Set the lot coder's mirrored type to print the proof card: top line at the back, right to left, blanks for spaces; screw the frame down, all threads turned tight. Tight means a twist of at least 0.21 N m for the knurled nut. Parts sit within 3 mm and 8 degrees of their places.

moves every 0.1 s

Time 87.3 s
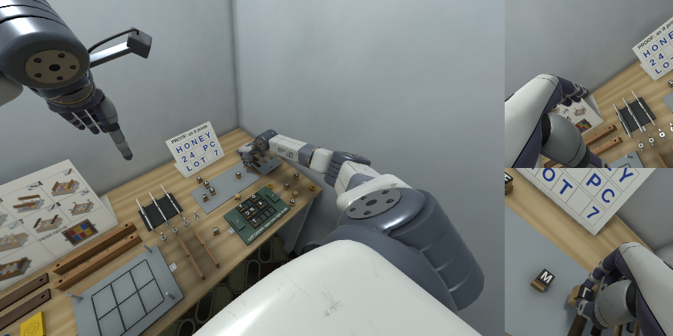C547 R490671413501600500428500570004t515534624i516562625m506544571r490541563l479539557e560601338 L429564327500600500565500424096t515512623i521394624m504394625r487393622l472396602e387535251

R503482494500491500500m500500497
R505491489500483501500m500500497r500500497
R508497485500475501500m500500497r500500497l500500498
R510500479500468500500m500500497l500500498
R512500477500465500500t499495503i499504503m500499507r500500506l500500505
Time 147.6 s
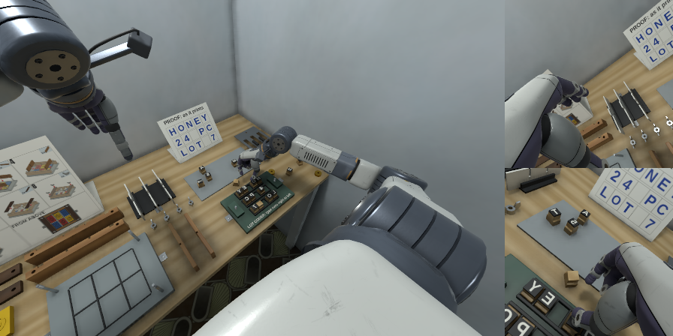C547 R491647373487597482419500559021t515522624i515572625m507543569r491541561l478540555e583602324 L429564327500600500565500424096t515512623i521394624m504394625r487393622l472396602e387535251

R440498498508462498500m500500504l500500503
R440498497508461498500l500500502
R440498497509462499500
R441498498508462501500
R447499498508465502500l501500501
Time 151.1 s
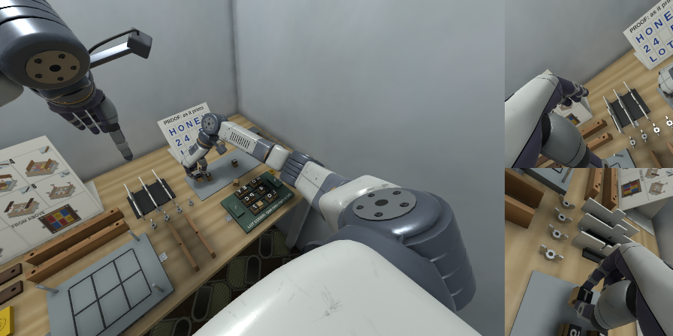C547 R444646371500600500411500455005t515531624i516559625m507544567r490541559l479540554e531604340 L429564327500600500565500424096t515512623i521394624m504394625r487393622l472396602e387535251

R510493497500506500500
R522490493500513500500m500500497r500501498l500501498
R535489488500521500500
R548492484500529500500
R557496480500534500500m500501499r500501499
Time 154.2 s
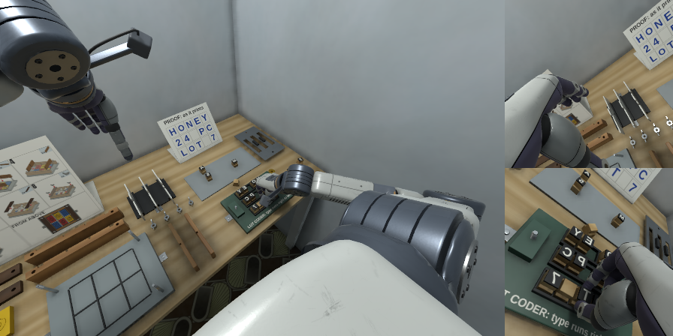C547 R508652349499600500438500579006t515532624i516559625m507545563r490543556l478541551e602598302 L429564327500600500565500424096t515512623i521394624m504394625r487393622l472396602e387535251

hold
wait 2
R500501500t502511497i502490497
R500500500t501504499i501496499
R500495500t500499500i500501500
R501491501t500497500i500503500
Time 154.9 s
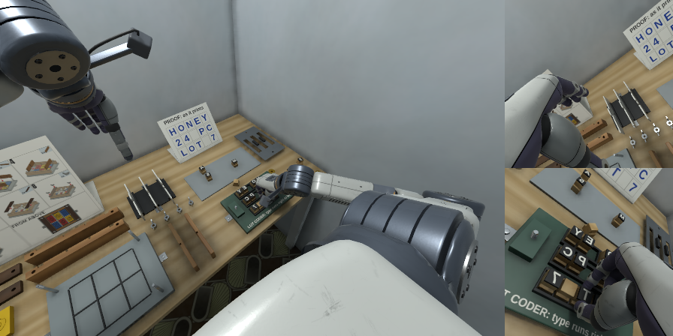C547 R508651349499600500438500579007t515531624i516560625m507545563r490543556l478541551e602598302 L429564327500600500565500424096t515512623i521394624m504394625r487393622l472396602e387535251

R504487505501501499500t500495500i500505500
R509486511501502498500t500490500i499511500m500500502r500498503l500499503
R518490523502504497500t500493500m500498507r500498506
R527496535503506496500m499499508r500499504l501498504
R534499546504508495500m499499508r500499507l501499504
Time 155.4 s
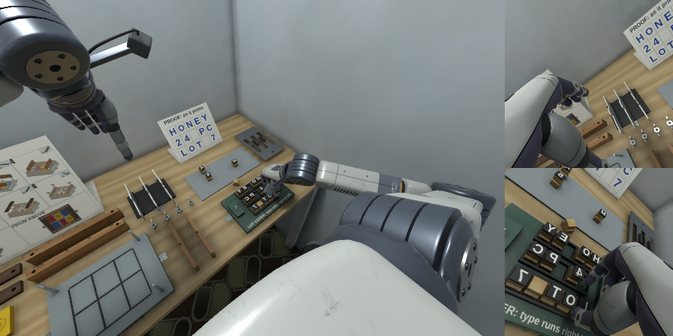C547 R515646357503600503443500582021t515522624i515572625m507543569r490541560l478540554e604593304 L429564327500600500565500424096t515512623i521394624m504394625r487393622l472396602e387535251

R538500551504509494500m499500505l500500503e504487507
R541500554505509493500m500500502l500500503e502486510
R541500554505509493500m500500502
R541499555504509493500r500500501
R540500553504509493500l500500501
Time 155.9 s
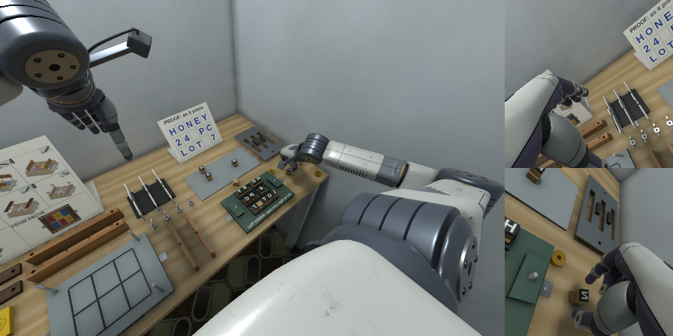C547 R535646384515599508456499590021t515521624i515573625m506543574r490540565l478539558e605587309 L429564327500600500565500424096t515512623i521394624m504394625r487393622l472396602e387535251

R536505549503508493500
R531510542503507493500e492492518
R523511531502505495500l501500501
R514511519502503497500
R507509508
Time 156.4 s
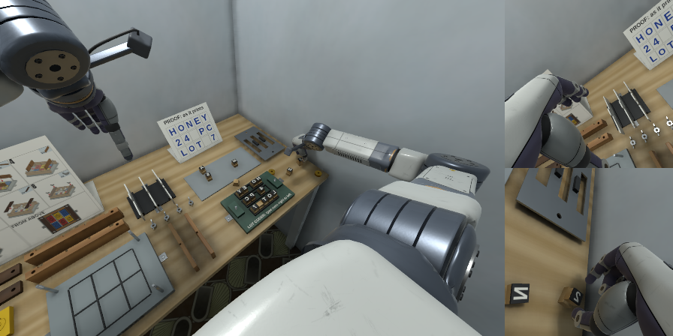C547 R550650403525596509466500594021t515521624i515573625m506543574r490540566l479539559e601584316 L429564327500600500565500424096t515512623i521394624m504394625r487393622l472396602e387535251

R502506502501501499500
hold
hold
hold
R500506500t500504500i500496500
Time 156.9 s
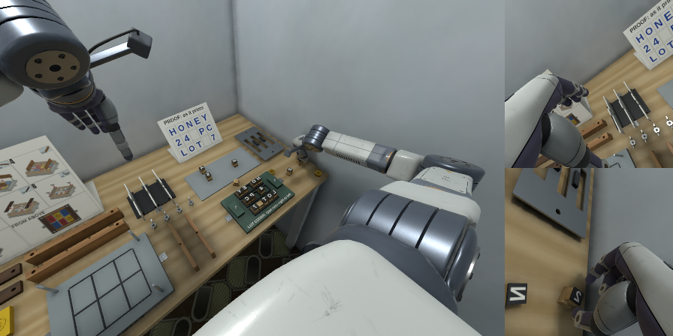C547 R551652404526596510467499594021t515521624i515573625m506543574r490540566l479539560e601586316 L429564327500600500565500424096t515512623i521394624m504394625r487393622l472396602e387535251

R500511500500499501500
R500511500t500504500
R500507500t500503500i500496500
Rt500503500i500496500
Rt500503500i500496500
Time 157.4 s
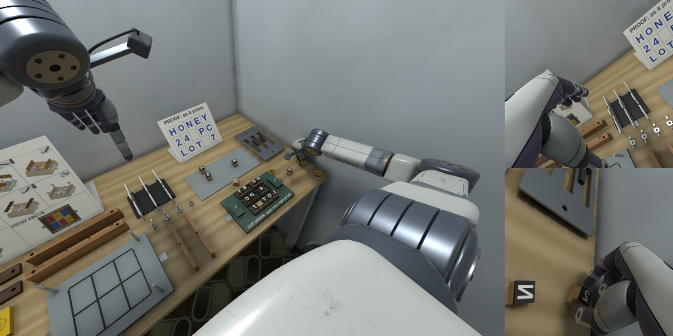C547 R550656404525596510466499594014t515527624i515567625m506543574r490540566l479539560e600588316 L429564327500600500565500424096t515512623i521394624m504394625r487393622l472396602e387535251

R500500500t500503500i500496500
Rt500503500i500496500
Rt500503500i500496500
Rt500498500i500496500
R500498500i500496500
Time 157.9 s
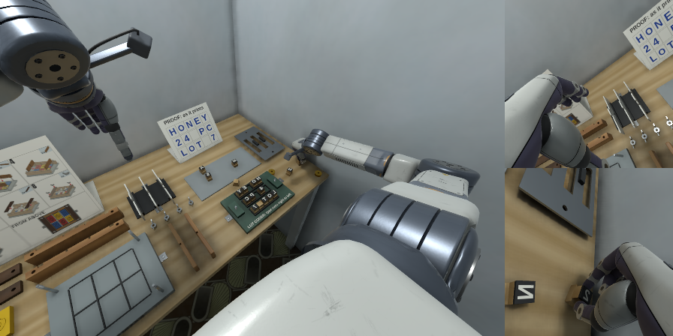C547 R550656404525596510466499594008t515530624i516562625m506543574r490540566l479539560e600588316 L429564327500600500565500424096t515512623i521394624m504394625r487393622l472396602e387535251

R500495500i500495500
R500488500i501495500
R500483500i501495500
R500481500t500501500i500497500
R500484500t500507499i500495498m500500499r500500499l500500499
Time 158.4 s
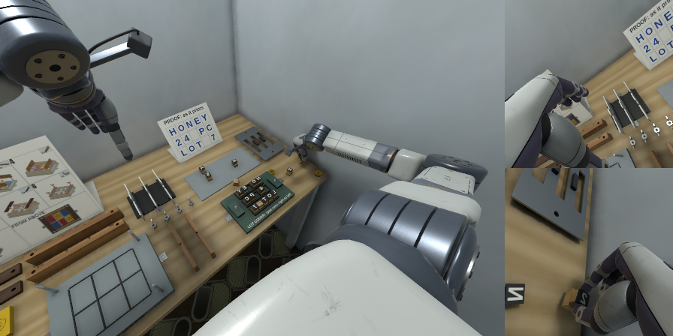C547 R551650404525596510466499594009t515526624i516557626m506543574r490540566l479539560e601584316 L429564327500600500565500424096t515512623i521394624m504394625r487393622l472396602e387535251

R500490500t501513497i501490496m500500497r500500497l500500497
R500496500t501516496i502487495
Ri502487495m500500497r500500497
Rt501515496i502486495m500500497r500500497l501500498
Rm500500497l501501498
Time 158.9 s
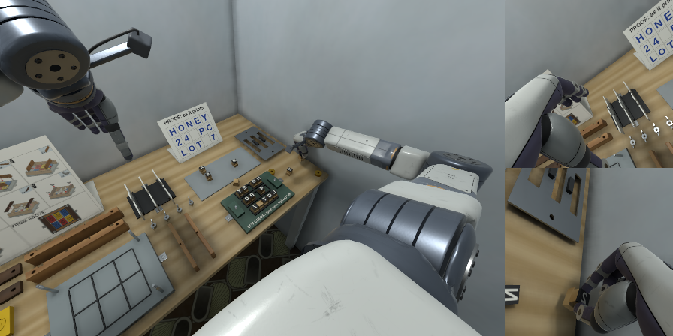C547 R550647404525596510466499594006t515529624i516556625m506543570r491540562l479540556e602583316 L429564327500600500565500424096t515512623i521394624m504394625r487393622l472396602e387535251

R498497498t502515496m500500497r500500497l500501498
R494492495500499499500m500500497r500500497l500500498
R487487487500497499500
R478485479500495499500m500500497r499501497l500500498e504494498
R470488470499493500500e503497498
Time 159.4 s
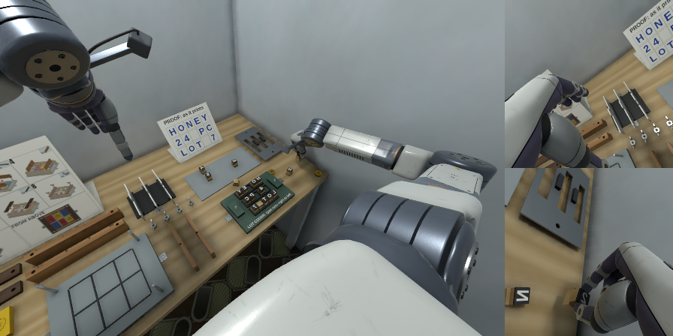C547 R547644400526596511463499593006t515529624i516556626m506544567r491540559l479540554e603582315 L429564327500600500565500424096t515512623i521394624m504394625r487393622l472396602e387535251

R464494465500491500500m500500497l500501498e501500499
R461499462500491501500e499503500
R460500461500491500500m500501498r500502499l500501499
R460500461499491500500
R460500461499490500500
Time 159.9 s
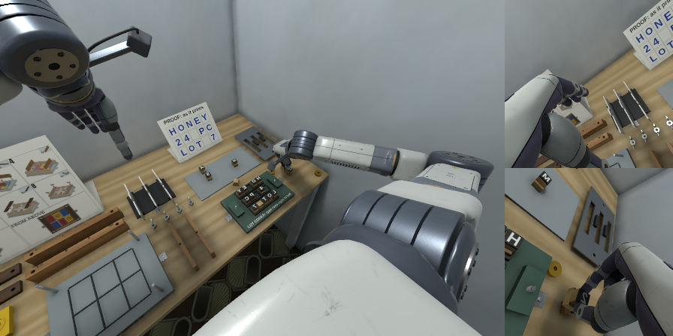C547 R528641382524596515450499587007t515529624i516556626m506544563r490541556l478541551e602583317 L429564327500600500565500424096t515512623i521394624m504394625r487393622l472396602e387535251

R462501463500491501500
R466500467500492501500
R473503474499493500500
R482509483
R490514490500498500500
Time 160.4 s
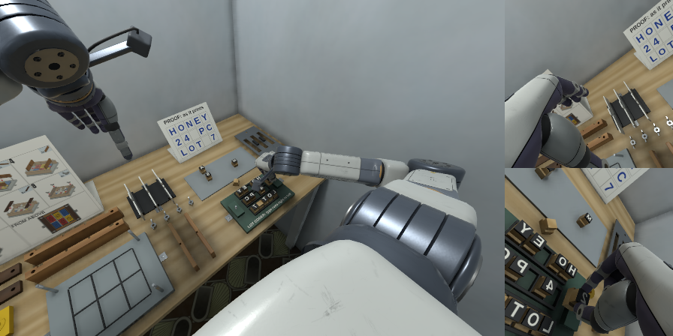C547 R511642366522596518438500578007t515529624i516556626m506545563r490542556l478542551e597591318 L429564327500600500565500424096t515512623i521394624m504394625r487393622l472396602e387535251

R496515496
R499513499
R500509500
hold
hold
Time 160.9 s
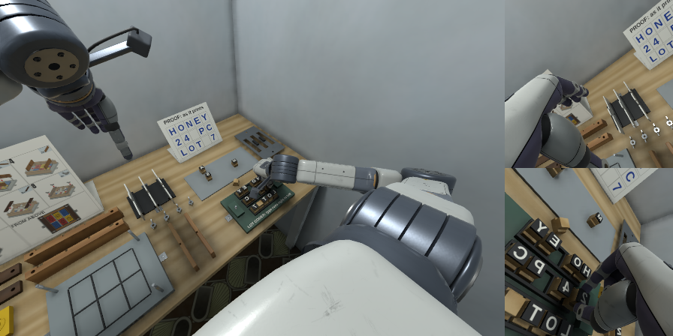C547 R509648365521596518437499578007t515529624i516556626m506545563r490542556l478542551e595595317 L429564327500600500565500424096t515512623i521394624m504394625r487393622l472396602e387535251

R500501500
hold
hold
hold
R500501502
R500503503500501501500
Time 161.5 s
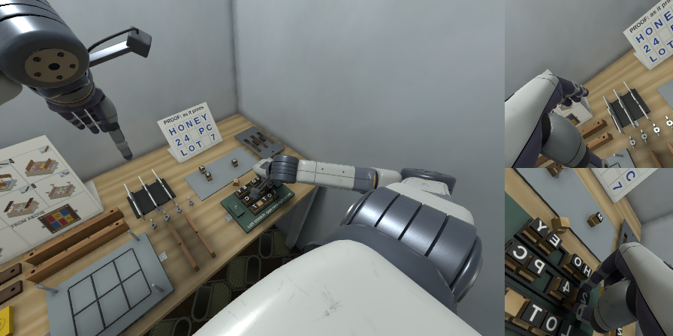C547 R510648365521596518438499578007t515529624i516556626m506545563r490542556l478542551e595595316 L429564327500600500565500424096t515512623i521394624m504394625r487393622l472396602e387535251

R499504504500502501500
R499505502
R500506501
R501507501
R501508501
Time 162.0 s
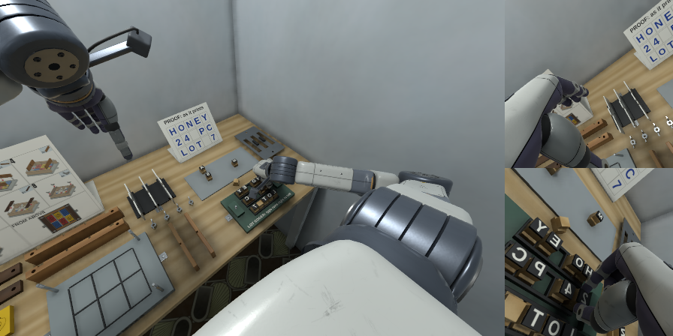C547 R509650366520596518439498579007t515528624i516556625m506545563r490542556l478542551e595597316 L429564327500600500565500424096t515512623i521394624m504394625r487393622l472396602e387535251

R501500501
hold
hold
hold
hold
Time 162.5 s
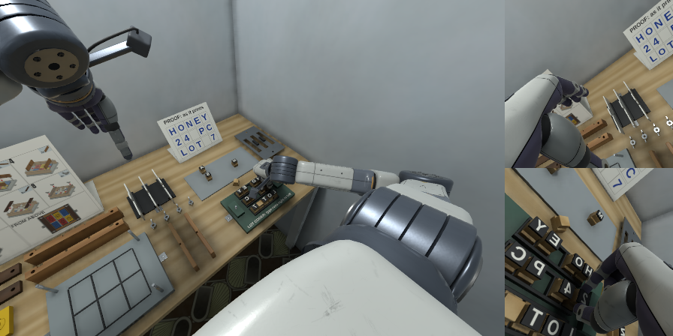C547 R509649366521596518439499579007t515528624i516556625m506545563r490542556l478542551e595597316 L429564327500600500565500424096t515512623i521394624m504394625r487393622l472396602e387535251

hold
R500498501501501500500
R500496501
R500495501
R500496500
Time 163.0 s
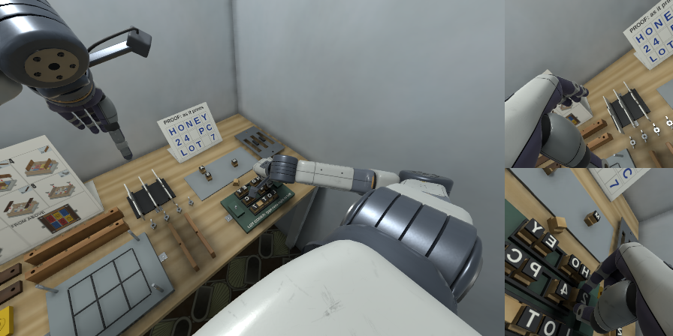C547 R509648366521596518440498580007t515528624i516556625m506545563r490542556l478542551e595597316 L429564327500600500565500424096t515512623i521394624m504394625r487393622l472396602e387535251

hold
R500499500
Rt503516495i502488495r500501499
hold
hold
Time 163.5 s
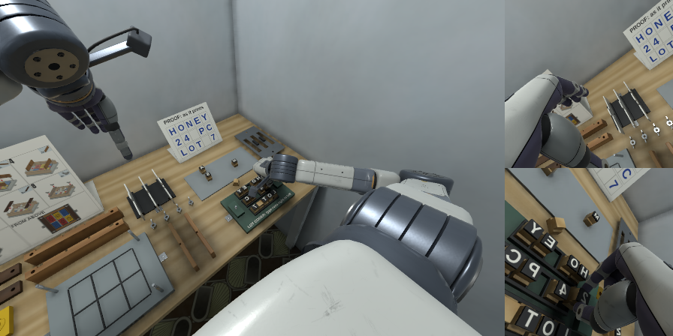C547 R509648366521596518440498580007t516529624i516557625m506545563r490543556l478542551e595596316 L429564327500600500565500424096t515512623i521394624m504394625r487393622l472396602e387535251

R500501500499499500500
R499503499498498499500
R499505499497498498500t501514497i502485495
R499506500
R500507500
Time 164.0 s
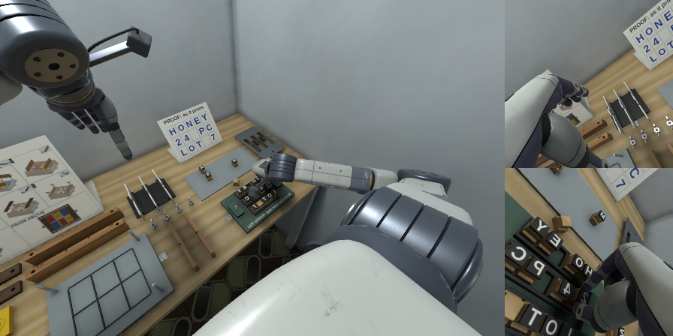C547 R509649366522596516438501578007t516529624i516557626m506545563r490543556l478542551e594596317 L429564327500600500565500424096t515512623i521394624m504394625r487393622l472396602e387535251

R500507500
R500508500t502516495i502488495
R500507501
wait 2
Rt502515496i502489496
R500502501t501507498i501494498
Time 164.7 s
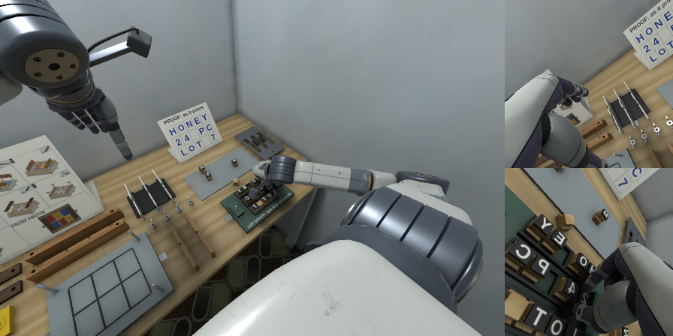C547 R509651366522596516438501578007t516528624i516556625m506545563r490543556l478542551e594598317 L429564327500600500565500424096t515512623i521394624m504394625r487393622l472396602e387535251

R500500501t500499500i500500499
R500497501t500497500i500502500
R499492500t500496500i499504500
R495488501500496501500t500490500i499516500m500499503r500498502l500499501
R490487503498492503500t500492500m500498504r500499504l501497503
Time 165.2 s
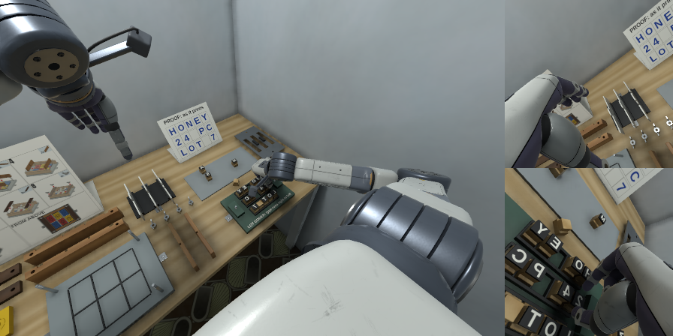C547 R508648366521596516435501576019t516521624i515565625m506544564r490542557l478541552e594596317 L429564327500600500565500424096t515512623i521394624m504394625r487393622l472396602e387535251

R480491506496484504500t500498500i500511500m500499507r500497505l501498505
R471496509494476506500i500503500m500500506r500499506l500499503
R462498513492469507500m500500506l500500502
R458499515490466507500m500500504r500500504l500500502
R458503515489467506500
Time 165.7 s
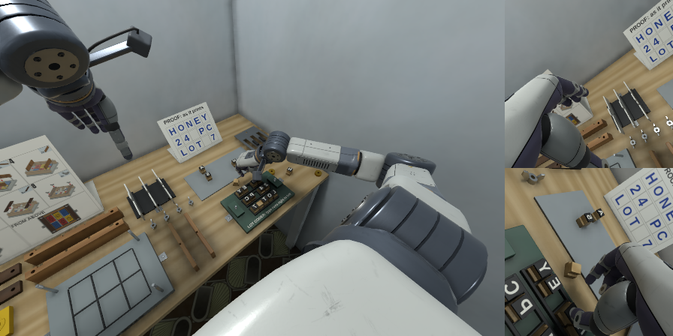C547 R491646371505599509408501539022t516521624i515572625m506543573r490540564l478539557e588593326 L429564327500600500565500424096t515512623i521394624m504394625r487393622l472396602e387535251

R462508513490471505500m500501502r500500502
R471511509493479504500r500500502l501500502
R482512505496486502500
R492510502498493501500
R498506500l500500501
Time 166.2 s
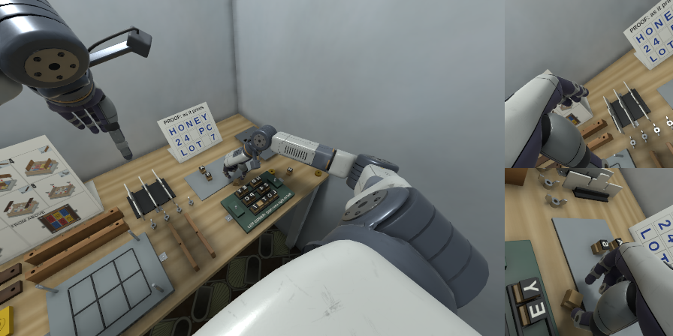C547 R480651374500600500401500512022t516521624i515572625m506544574r490540566l479539559e574600332 L429564327500600500565500424096t515512623i521394624m504394625r487393622l472396602e387535251

hold
hold
hold
R500506500t500505500i500496500
R500512500
R500512499500500499500i500496500
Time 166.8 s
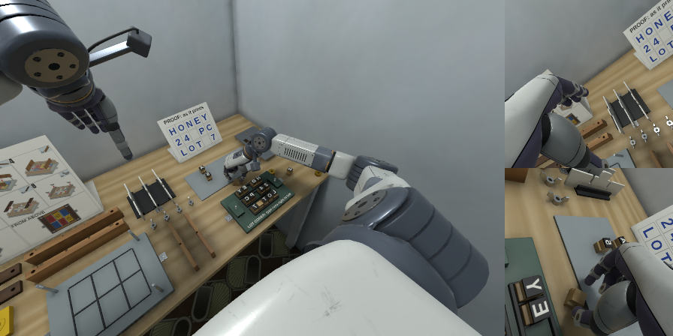C547 R480654374500600500401500512018t516524624i515570625m506544574r490540566l479539559e574601332 L429564327500600500565500424096t515512623i521394624m504394625r487393622l472396602e387535251

R500508500t499504500i499496500
Rt499504500i499496500
Ri500496500
Rt500504500i501495500
Rt500504500i501495500
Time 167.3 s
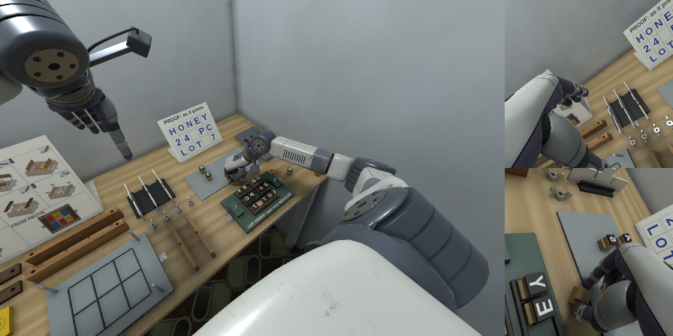C547 R480656374500600500401500512010t515529624i515564625m506544574r490540566l479539559e573602331 L429564327500600500565500424096t515512623i521394624m504394625r487393622l472396602e387535251

Rt500504500i500496500
Rt500504500i500495500
R500498500t500503499i500496499m500500499
R500495500t501508497i502491497m500500497r500500497l500500498
R500489500t501514495i502487495l501500497
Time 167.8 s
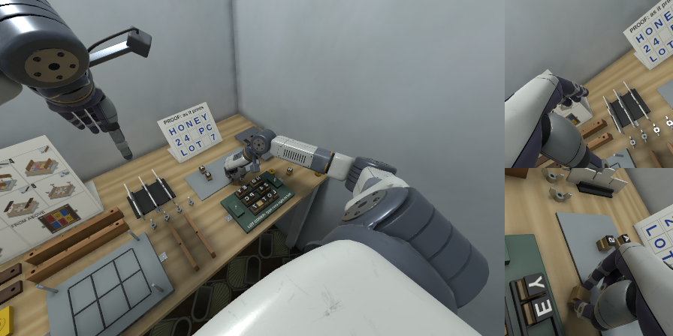C547 R480655374500600500401500512006t515531624i516560625m506544573r490540565l479539558e573601331 L429564327500600500565500424096t515512623i521394624m504394625r487393622l472396602e387535251

R500483500m500500497
R500481500t501514496i502487496m500500497r500500497l501501497
R500484500m500500497r500500497
R500490500m500500497l500500498
R500496500i502487495m500500497r500500497l500500498
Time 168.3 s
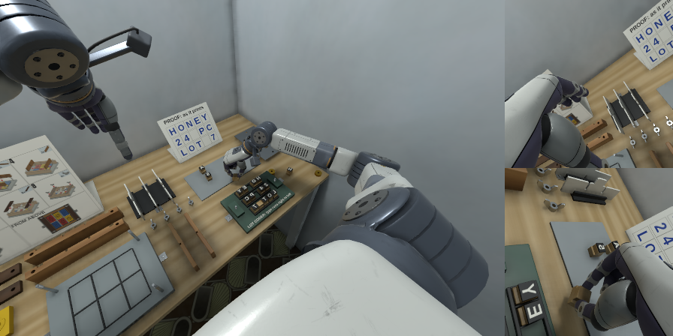C547 R480647374500600500401500512005t515532624i516560625m507544568r491540561l479540555e575598333 L429564327500600500565500424096t515512623i521394624m504394625r487393622l472396602e387535251

hold
Rm500500497r500500497l500501498
hold
R502497499500502500500m500500497r499501498l500501498
R505491496500506501500
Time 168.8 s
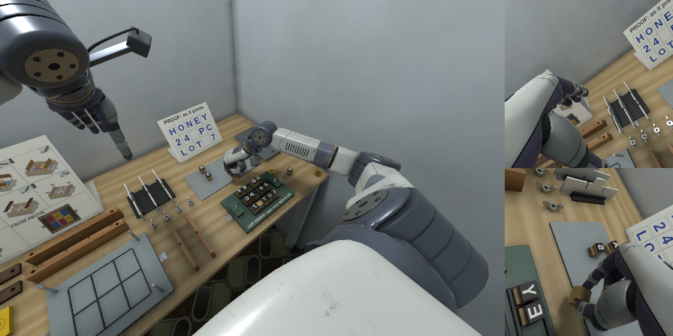C547 R480647374500600500401500513005t515532624i516560625m507544565r490540558l479541552e575598333 L429564327500600500565500424096t515512623i521394624m504394625r487393622l472396602e387535251

R512486491500513501500
R519485484500520500500m500501498r500501499l500501499
R526489479500527500500
R531494474500532500500e537477482
R531498473499533500500r500502499
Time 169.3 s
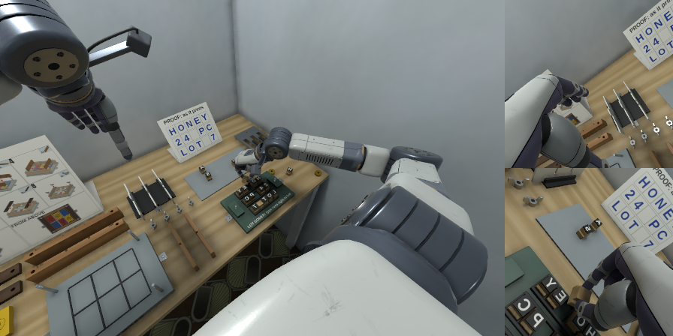C547 R491641366500600501412500548005t515532624i516560625m507545562r490541556l478542551e590589327 L429564327500600500565500424096t515512623i521394624m504394625r487393622l472396602e387535251

R528500476499531500500
R522503482500526500500
R515509488500518500500
R508513493500510500500
R503516497
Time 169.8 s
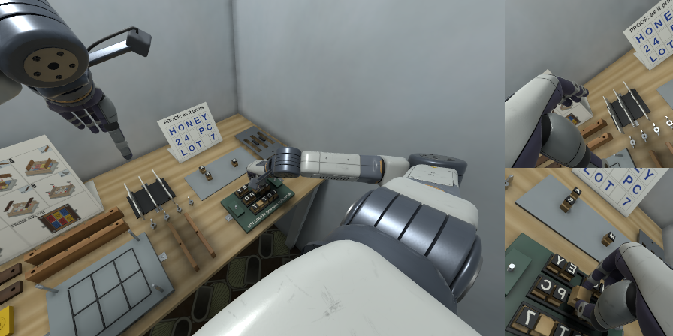C547 R500644357500600501437499578005t515532624i516560625m507545562r490543556l478542551e597587320 L429564327500600500565500424096t515512623i521394624m504394625r487393622l472396602e387535251

R501513499
R500509500
hold
R500502501
hold
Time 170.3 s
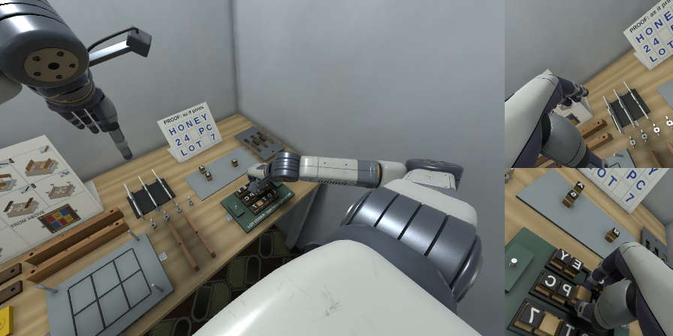C547 R501648357500600501437500578005t515532624i516560625m507545562r490543556l478542551e597590319 L429564327500600500565500424096t515512623i521394624m504394625r487393622l472396602e387535251

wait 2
R500501499499501500500
R501503499499503501500
R502505499499504501500
R502506500
R500506500
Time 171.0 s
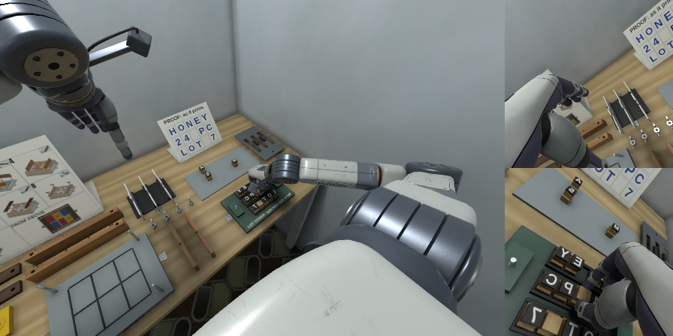C547 R501649357499600499440500580005t515532624i516560625m507545562r490543556l478542551e597591318 L429564327500600500565500424096t515512623i521394624m504394625r487393622l472396602e387535251

R500506500
R500506500
R500506500
hold
hold
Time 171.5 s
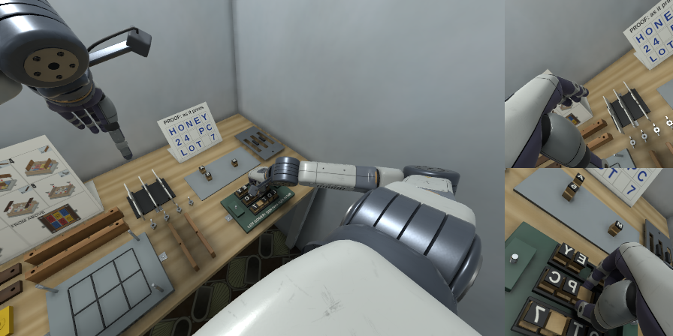C547 R501652357499600499440500580005t515532624i516560625m507545562r490543556l478542551e596593317 L429564327500600500565500424096t515512623i521394624m504394625r487393622l472396602e387535251

hold
R500501501t502512496i502489496
R500499501t501506499i501495499
R500494500t500499500i500501500
R500489500t500497500i500503500
R503485503500504500500t500496500i500504500
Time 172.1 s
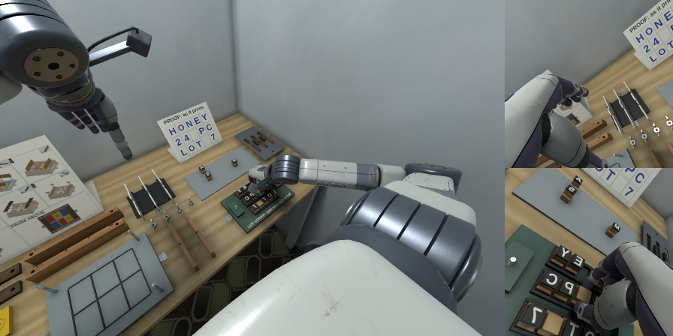C547 R501649357499600499441500581009t515530624i516562625m507545562r490543556l478542551e597592317 L429564327500600500565500424096t515512623i521394624m504394625r487393622l472396602e387535251

R508485507500508500500t500490500i499510500m500500502r500499502l500499501
R516490513500516500500t500492500m500498507r500498506l501498505
R523496520500524500500m500498508r500499505l500498504
R530499526500532500500m500500506r500499503l501498506
R534500529500536499500m500500506r500498504e496514493
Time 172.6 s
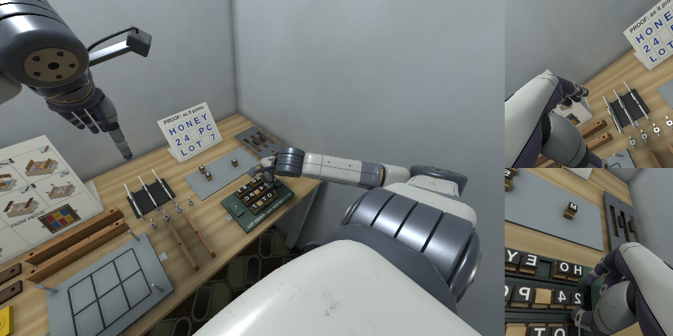C547 R510646365499600500469500595021t515522624i515572625m507544570r490541561l478539555e598592316 L429564327500600500565500424096t515512623i521394624m504394625r487393622l472396602e387535251

R535500531500538499500l501500504e492516496
R535499532500538499500l500500502e489518499
R535500531500538499500r500500502e486519501
R535501531500537499500l500500501e484518504
R532505528500534499500e482516506
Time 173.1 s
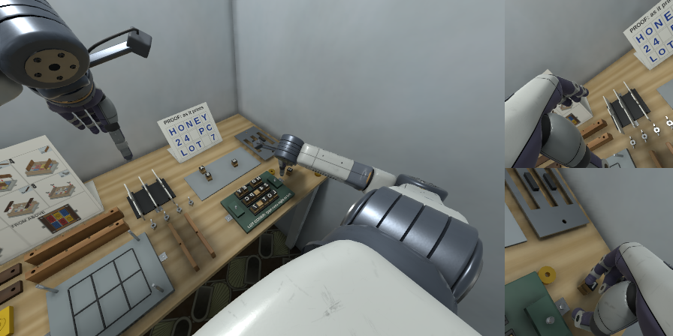C547 R530646382499600500540501592021t515521624i515572625m507543574r490540565l479539559e593601315 L429564327500600500565500424096t515512623i521394624m504394625r487393622l472396602e387535251

R528509525500530499500r500501501
R520512518500522499500
R512512511500514499500
R505509505
R502505502
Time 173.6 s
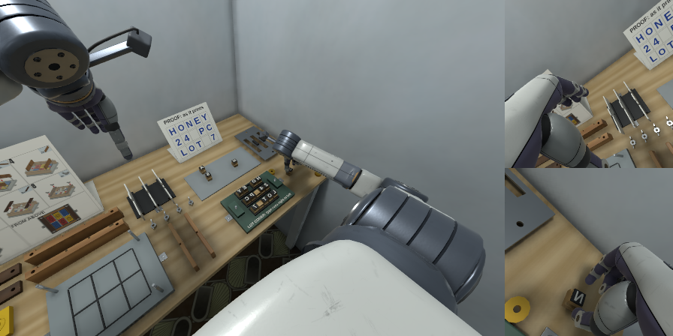C547 R537651388500600500564500577021t515521624i515572625m507543574r490540566l479539560e586606316 L429564327500600500565500424096t515512623i521394624m504394625r487393622l472396602e387535251

R500502500501500500500
R500501500
hold
hold
R500506500499499500500t500504500i500495500
R500511500
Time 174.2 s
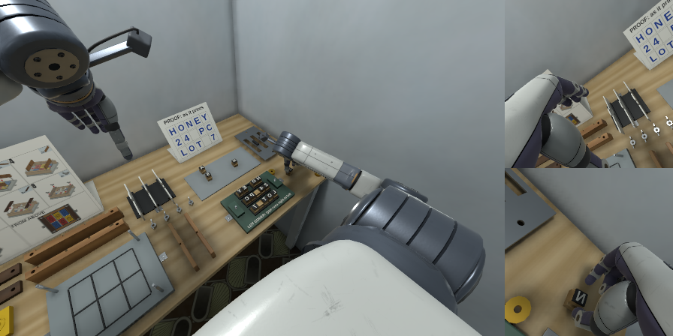C547 R537652389500600500564500577020t515522624i515571625m507543574r490540566l479539560e586607316 L429564327500600500565500424096t515512623i521394624m504394625r487393622l472396602e387535251

R500511499t500504500
R500507500t500504500i500495500
Ri500495500
R500501500t500503500i500495500
Rt500503500i500495500
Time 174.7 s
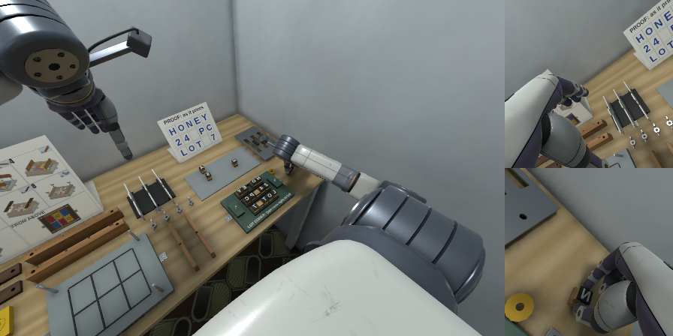C547 R537655388500600500563500578011t515528624i515563625m507544574r490540566l479539560e586608315 L429564327500600500565500424096t515512623i521394624m504394625r487393622l472396602e387535251

Rt500504500i501495500
Rt500504500i501495500
Rt500501500
R500498500t500504499i500495498
R500495500t501510497i501490496m500500497r500500497l500500497
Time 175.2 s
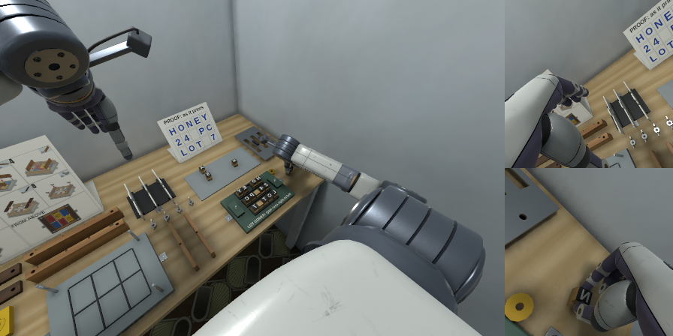C547 R537655388500600500563500578007t515530624i516559625m507544574r490540566l479539560e586608315 L429564327500600500565500424096t515512623i521394624m504394625r487393622l472396602e387535251

R500489500t501515496i502487495l501500497
R500483500m500500497
R500481500i502487496m500500497r500500497l501501497
R500483500m500500497
R500490500m500500497r500500497
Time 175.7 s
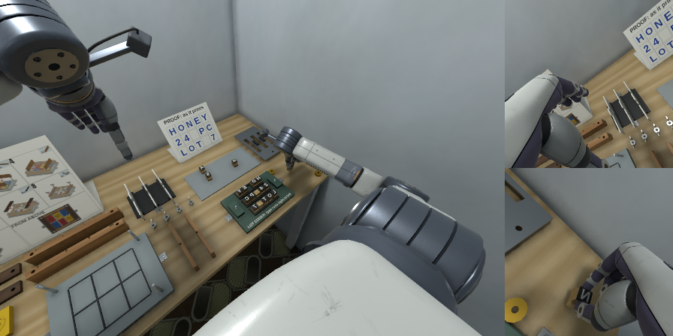C547 R537647388500600500563500578005t515531624i516559625m507544569r491540561l479540555e587606317 L429564327500600500565500424096t515512623i521394624m504394625r487393622l472396602e387535251

Rt502514496m500500497r500500497l500500498
hold
Rm500500497r499501497l500500498
hold
R498497499500498500500m500500497l500501498
R493491497500494500500e504493503
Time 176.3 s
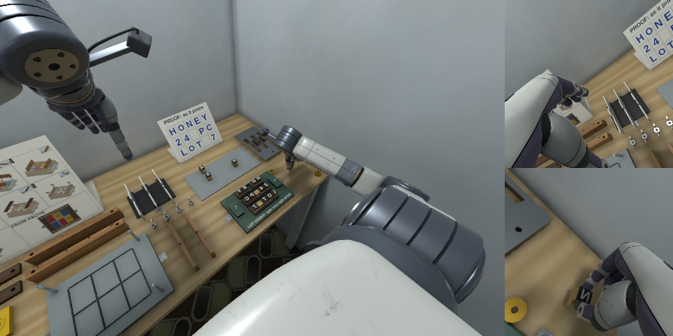C547 R537647388500600500563500578005t515531624i516559625m507544565r490541557l479540552e587605317 L429564327500600500565500424096t515512623i521394624m504394625r487393622l472396602e387535251

R486487493500487500500m500501498r500501499e507489503
R477485488500479500500e509488502
R468488483500471500500e510488501
R462494479500466500500r500502499l500501500e509488501
R458498477500463500500
